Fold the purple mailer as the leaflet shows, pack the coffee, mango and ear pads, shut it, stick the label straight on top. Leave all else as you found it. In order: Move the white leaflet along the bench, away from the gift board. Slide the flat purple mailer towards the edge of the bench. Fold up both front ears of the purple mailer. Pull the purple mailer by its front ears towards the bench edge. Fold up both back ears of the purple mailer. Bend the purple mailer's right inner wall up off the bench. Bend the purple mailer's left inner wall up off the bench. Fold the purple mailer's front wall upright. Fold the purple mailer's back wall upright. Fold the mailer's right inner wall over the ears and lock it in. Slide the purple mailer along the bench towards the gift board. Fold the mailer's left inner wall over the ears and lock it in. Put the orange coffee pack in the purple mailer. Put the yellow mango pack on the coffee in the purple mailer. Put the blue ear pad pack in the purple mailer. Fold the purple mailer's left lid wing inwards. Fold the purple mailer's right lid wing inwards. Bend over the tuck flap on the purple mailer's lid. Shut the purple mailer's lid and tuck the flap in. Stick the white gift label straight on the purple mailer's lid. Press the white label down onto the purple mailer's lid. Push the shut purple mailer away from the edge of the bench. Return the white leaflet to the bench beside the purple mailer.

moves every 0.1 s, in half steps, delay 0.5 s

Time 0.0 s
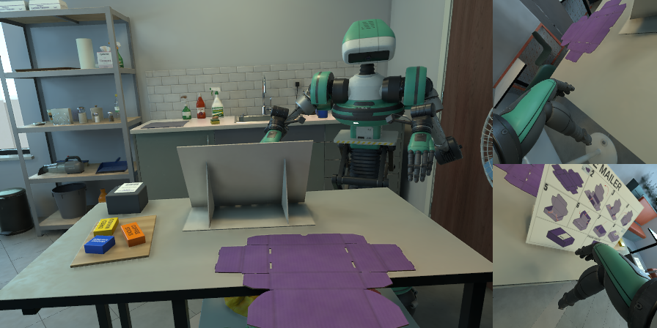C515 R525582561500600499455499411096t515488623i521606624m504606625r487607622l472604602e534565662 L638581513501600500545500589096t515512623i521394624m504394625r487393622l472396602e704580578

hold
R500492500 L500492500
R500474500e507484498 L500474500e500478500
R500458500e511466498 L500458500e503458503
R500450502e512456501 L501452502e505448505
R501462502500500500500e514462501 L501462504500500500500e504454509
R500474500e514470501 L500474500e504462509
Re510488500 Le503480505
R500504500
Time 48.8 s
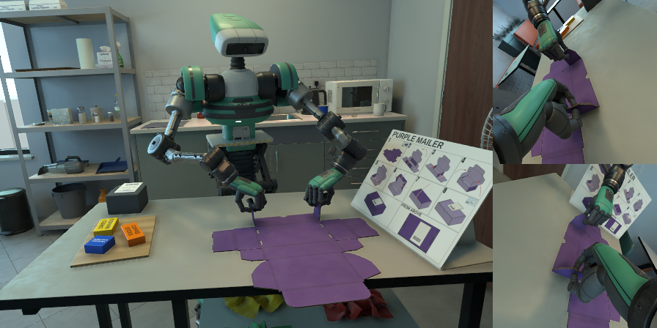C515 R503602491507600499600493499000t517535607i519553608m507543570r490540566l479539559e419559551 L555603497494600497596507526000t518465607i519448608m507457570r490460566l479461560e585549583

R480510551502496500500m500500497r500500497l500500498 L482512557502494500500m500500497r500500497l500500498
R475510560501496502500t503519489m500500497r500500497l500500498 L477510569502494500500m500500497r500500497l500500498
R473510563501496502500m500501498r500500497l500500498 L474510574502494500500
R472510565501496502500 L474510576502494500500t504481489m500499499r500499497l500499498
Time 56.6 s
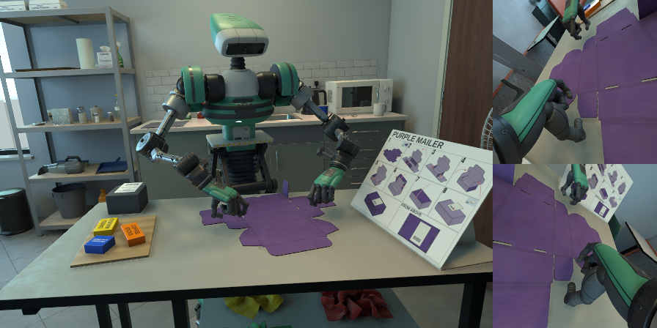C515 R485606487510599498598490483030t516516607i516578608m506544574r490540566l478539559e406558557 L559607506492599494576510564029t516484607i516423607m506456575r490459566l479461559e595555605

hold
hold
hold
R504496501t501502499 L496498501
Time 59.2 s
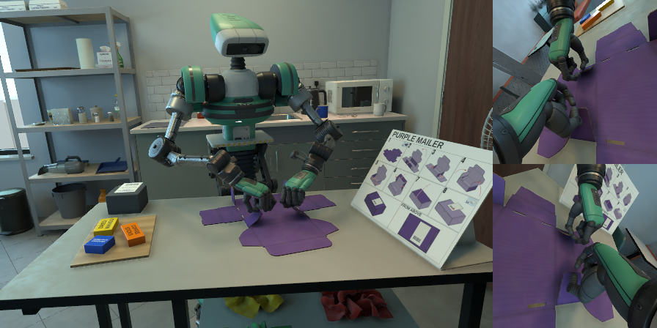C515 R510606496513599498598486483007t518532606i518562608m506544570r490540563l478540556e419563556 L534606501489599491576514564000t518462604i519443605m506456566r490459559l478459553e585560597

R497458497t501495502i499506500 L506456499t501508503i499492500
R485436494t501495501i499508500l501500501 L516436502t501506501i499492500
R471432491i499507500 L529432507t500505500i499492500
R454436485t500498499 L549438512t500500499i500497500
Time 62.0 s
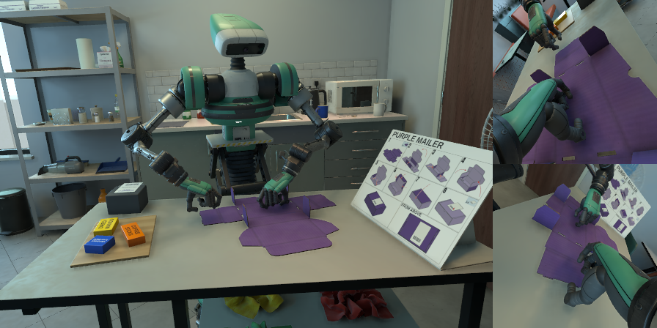C515 R462605506511599501599489508030t516516607i516578608m506543574r490540566l479539560e388552570 L521613523500600500591500542029t516484607i516422607m507457574r490460566l479461560e587561602

hold
Lt498502501
hold
R501502496 Li500500501
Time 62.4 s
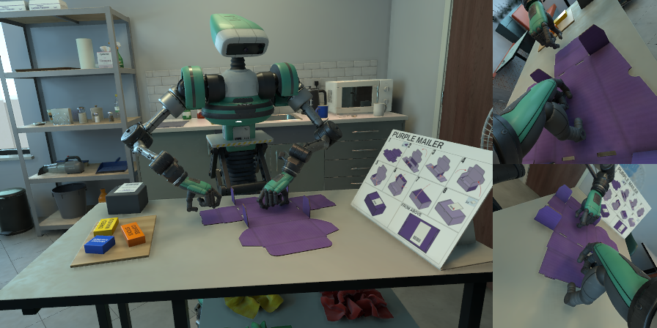C515 R462605506511599500599489509030t516516607i516578608m506543574r490540566l479539560e388552570 L521613523500600499591500542029t517483607i516422607m507457574r490460566l479461560e587561601

R501502494
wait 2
Li500499501
hold
R500510498
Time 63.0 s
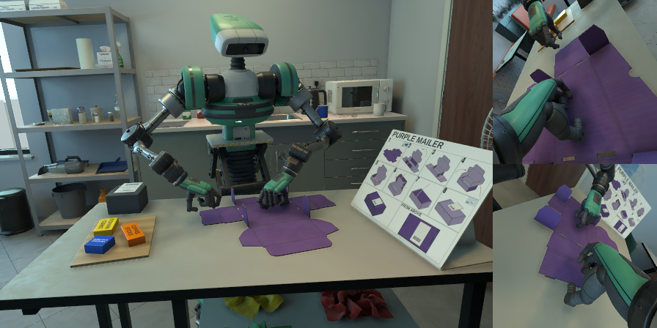C515 R462605506511599500599489509030t516516607i516578608m506543574r490540566l479539560e388552570 L521613523501600499591500542029t516484607i516422607m507457574r490460566l479461560e587561601

R500528500502500500500
R502536500
R506530499 Li500498501
R510520500
R514508503
R510502500
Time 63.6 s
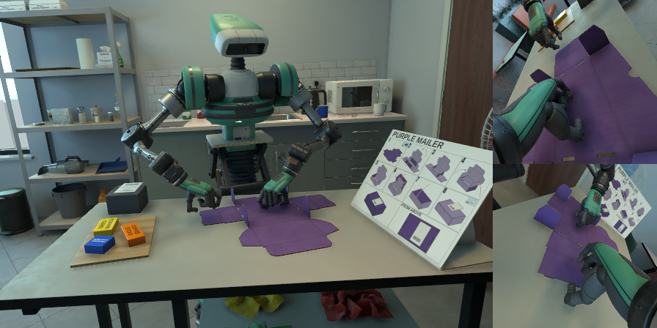C515 R462606506511599500599489509030t516516607i516578608m506543574r490540566l479539560e388552570 L521613523500600499591500542029t516484607i516423607m507457574r490460566l479461560e587561601

R506502499
hold
Lt498502500
hold
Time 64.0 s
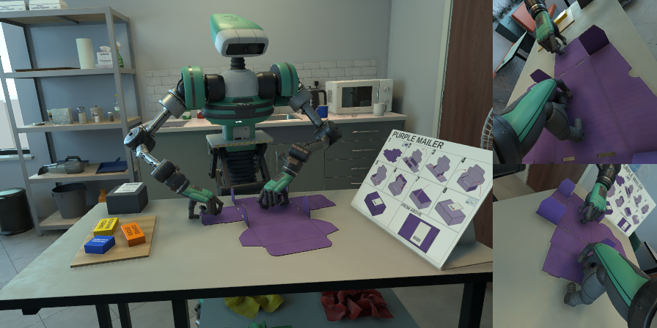C515 R463612507511599501599489509030t516516607i516578608m506543574r490540566l479539560e391555570 L521613523500600499591500542029t516484607i516423607m507457574r490460566l479461560e587561601

hold
R504502499 Li499497501
hold
R504502499
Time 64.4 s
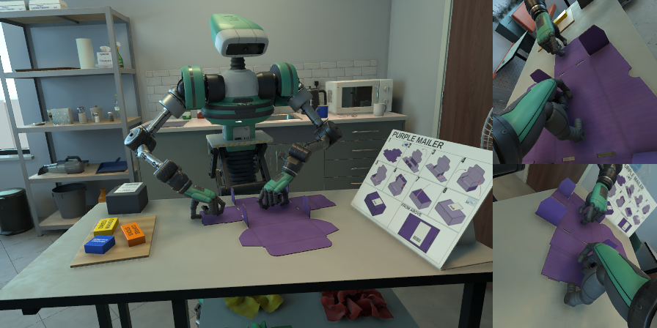C515 R464612507510599501599490509030t516516607i516578608m506543574r490540566l479539560e391555570 L521613523500600499591500542030t516484607i516423607m507457574r490460566l479461560e587561601

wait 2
R504490499t500501500
R506476499
R513466499
R518460502
R524460504
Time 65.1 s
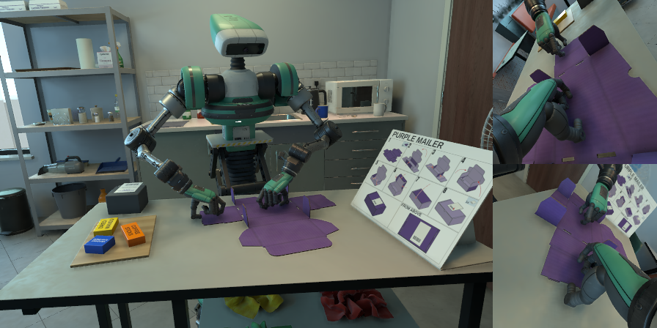C515 R464612507510599501599490509030t516515607i516578608m506543574r490540566l479539560e391555570 L521613523500600499591500542030t515484607i516422607m507457574r490460566l479461560e587561601

R526464504t500503498 Lt499501501
R510480500t500504498
R489500495
R470522489t500501499
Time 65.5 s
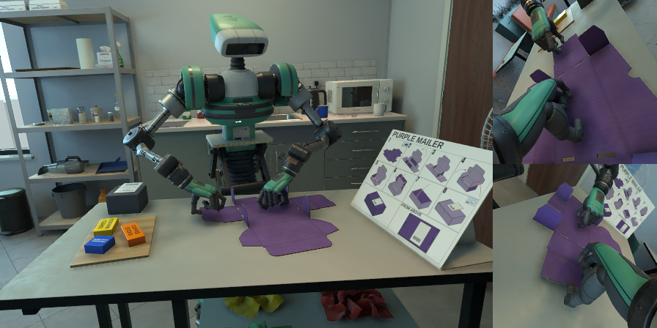C515 R465607507510599501599490509032t516514608i516578608m506543574r490540566l479539560e390554570 L521613523500600499591500542030t515484607i516422607m507457574r490460566l479461560e587561601

R460540486t500499500
R476550490 Li500499501
R497548495
R510532500t500499500 Lt500501500
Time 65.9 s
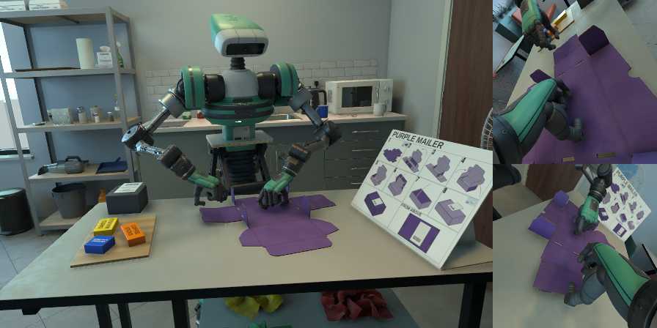C515 R468601508511599501599489509029t516517607i516578608m506543574r490540566l479539560e389552568 L521613523500600499591500542030t516484607i516422607m507457574r490460566l479461560e587561601

R514514501
R512500501501500496500
R508494500500500490500
R504488499501500478500
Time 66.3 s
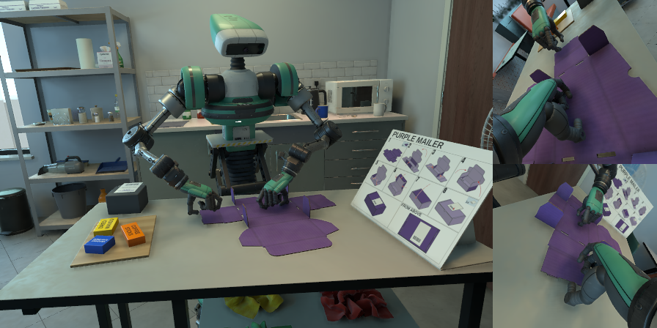C515 R462610507511599501599489509029t516517607i516578608m506543574r490540566l479539560e389553570 L521613523500600499591500542030t516484607i516422607m507457574r490460566l479461560e587561601

R500482498504500468500 Li499499501
R497478497505500462500 Li499500501
R497478497503500462500
R497480497503500462500
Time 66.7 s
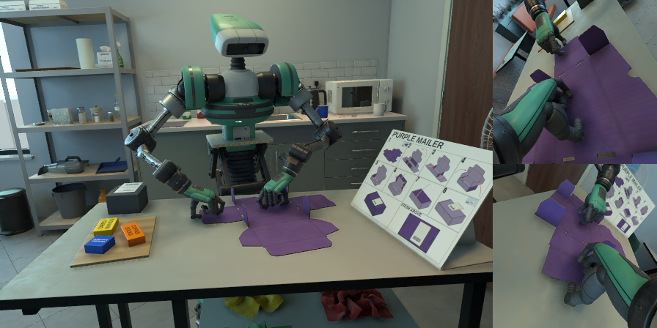C515 R464612507513599501599487509030t516516607i516578608m506543574r490540566l479539560e391555570 L521613523500600499591500542030t516484607i516422607m507457574r490460566l479461560e587561601

R497482497503500462500
R497482497505500462500 Lt500501501
R497480497504500464500
R500478498503500464500
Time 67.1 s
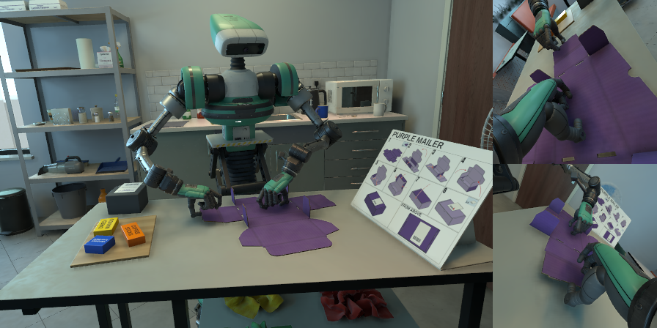C515 R465607507536593504593464508030t516516607i516578608m506543574r490540566l479539560e391557574 L521613523500600499591500542030t516484607i516422607m507457574r490460566l479461560e587561601

R508478500504500468500
R518478502
R528480505501500502500
R535478506499500520500e477484503
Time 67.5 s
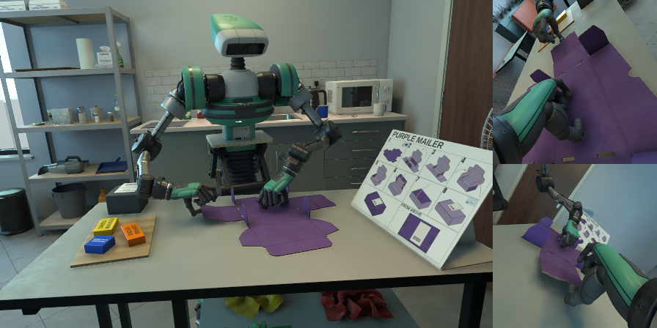C515 R465602507561579506579439507030t516516607i516578608m506543574r490540566l479539560e395561577 L521613523500600499591500542030t516484607i516422608m507457574r490460566l479461560e587561601

R541476508499498531500e468474496
R541472508498500534500
R541472508497500536500t500499500
R543474510497500538500
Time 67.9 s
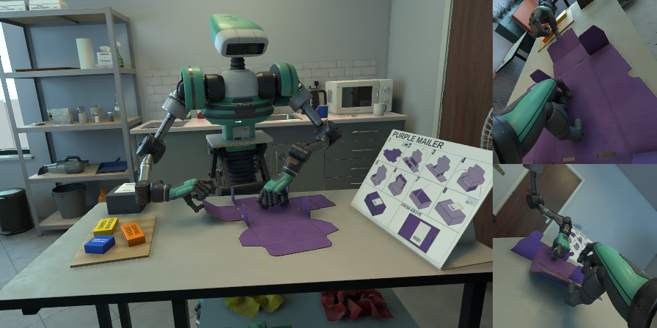C515 R467597508574568506567426506030t516516607i516578608m506543574r490540566l479539560e399565578 L521613523500600499591500542030t516484607i516422608m507457574r490460566l479461560e587561601

R543474508497500538500
R541480508498500534500 Lt500501500
R537486507497500530500
R520494503498500518500t501501500
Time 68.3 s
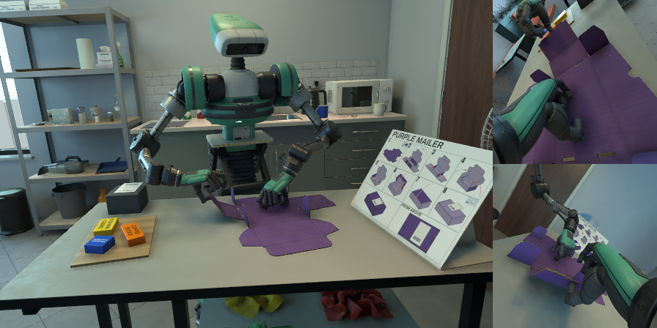C515 R474591510557582505582443507030t516516607i516578608m506543574r490540566l479539560e393560577 L521613523500600499591500542030t516484607i516422608m507457574r490460566l479461560e587561601

R499498496499502504500 Li500500501
R476504490502502492500
R454506485501500486500
R439506481501500486500
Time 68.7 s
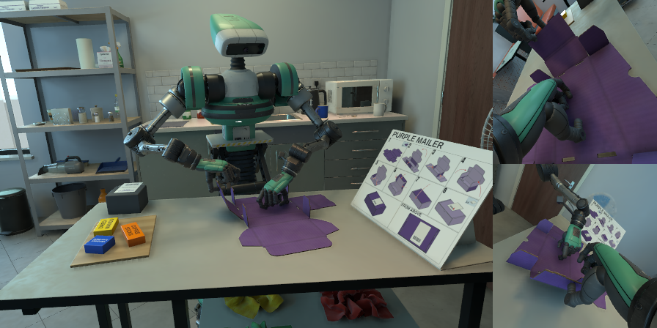C515 R482587512532595504594467508030t516515607i516578608m506543574r490540566l479539560e391554569 L521613523500600499591500542030t516484607i516422608m507457574r490460566l479461560e587561601

R431504479501500488500 Lt499501500
R427498478
R433492480t499500500
R460494486
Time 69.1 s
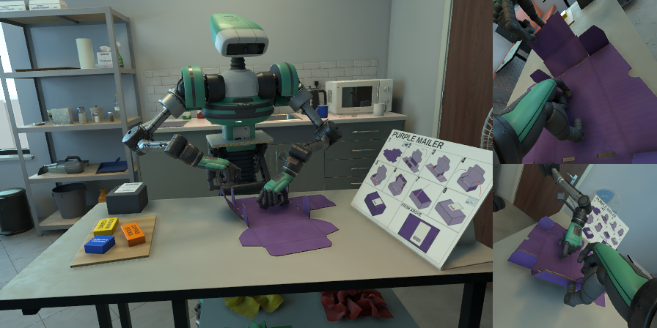C515 R480587511531595503595469508030t516516607i516578608m506543574r490540566l479539560e390553568 L521613523500600499591500542030t516484607i516422608m507457574r490460566l479461560e587561601

R487500493
hold
hold
R526488504501506513500 L504478501
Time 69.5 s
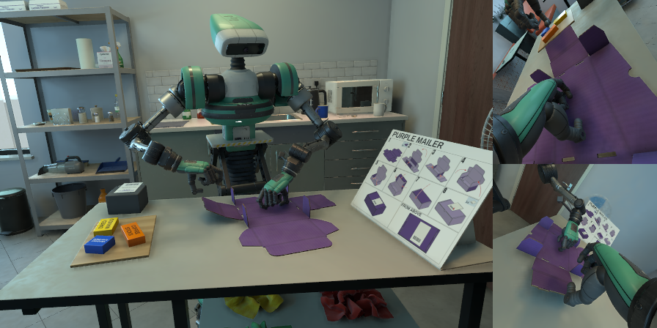C515 R465587507538593503592462508030t516516607i516578608m506543574r490540566l479539560e386551573 L521613523500600499591500542030t516484607i516422608m507457574r490460566l479461560e587561601

R551480510500510525500 L510440502i499501500
R568490516497510528500 L542436506497496505500t501500500
R577508522498506526500 L580464519496494509500t501499500i500500499
R584522528499502522500 L599478526495492511500
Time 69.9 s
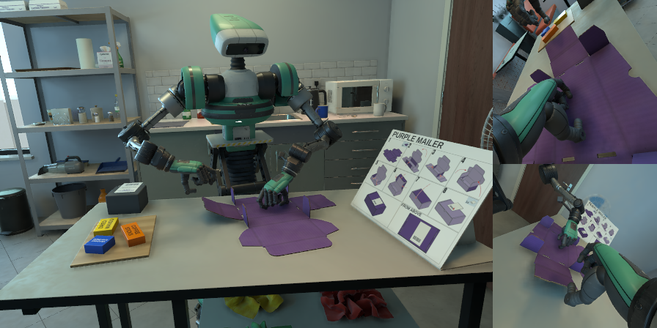C515 R462586506537593503592463508030t516516607i516578608m506543574r490540566l479539560e384549573 L521613523500600499591500542030t516484607i516422608m507457574r490460566l479461560e587561601

R586532529499502520500 L601482524495492511500
R586538527500500518500 L600490522498494508500
R583542524500498516500 L598498519499498506500
R579550523499494512500 L598506519
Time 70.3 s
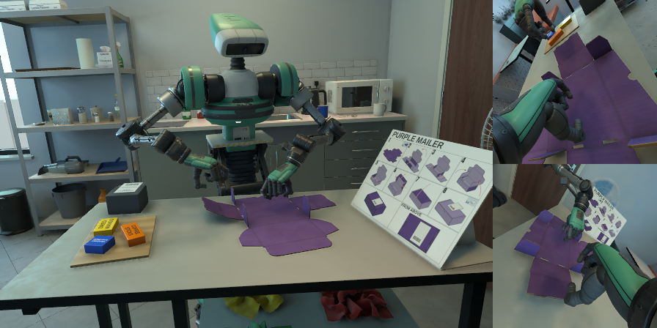C515 R472585509521598501598479502030t516516607i516578608m506543574r490540566l479539560e384547569 L527603524498600498590502544030t516485607i516423608m507457574r490460566l479461560e591559603

R574556524498492508500 L596514519
R571558523499492504500 L582526520500506500500
R563558519499494504500 L564534517500514500500
R536558511 L536526511
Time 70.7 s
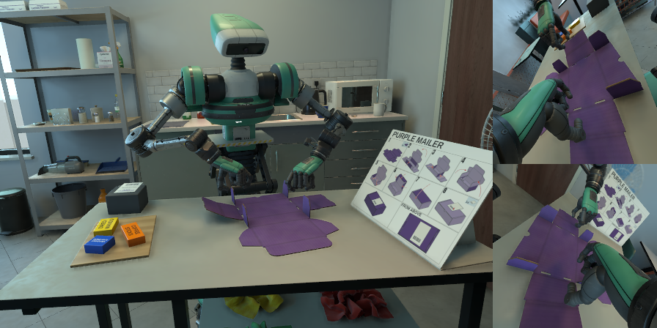C515 R491591515506600501600494502030t516516607i516578608m506543574r490540566l479539560e395553562 L548600529492600495587510548030t516484607i516422607m507457574r490460566l479461560e602551617

R511554505
R498542501 L500500500
R498530501
R496526501
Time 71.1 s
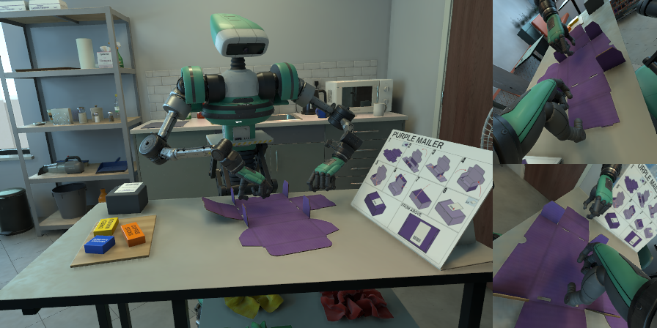C515 R506604520500600501600500508030t516516607i516578608m506543574r490540566l479539560e409560558 L567604533490599494589511545030t516484607i516422607m507457574r490460566l479461560e607546625

Rt500499500
hold
hold
Ri500500502
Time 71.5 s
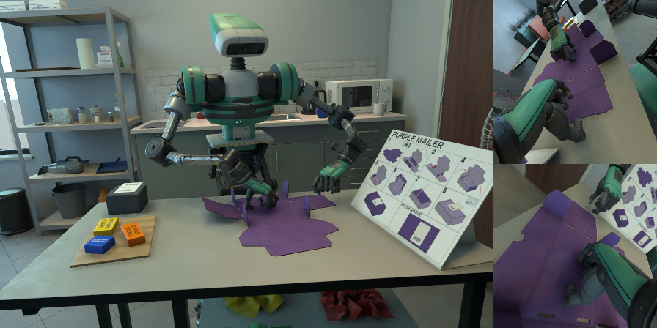C515 R510612521500600500600500508029t516516607i516578607m506543574r490540566l479539560e414564559 L570606534490599495590511542030t516484607i516422607m507457574r490460566l479461560e607546625

hold
hold
Ri499501502
Rt500498501 L503502497
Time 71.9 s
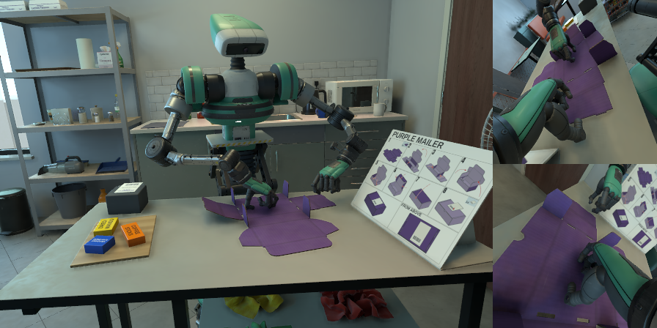C515 R510612520500600499600500508029t516517607i516578606m506543574r490540566l479539560e414564559 L570606534490599495590511542030t516484607i516422607m507457574r490460566l479461560e607546625

L503504495
R496526501
Ri499502502
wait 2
Ri499503503 L499518498502502499500
L497534497
L493534496502500500500
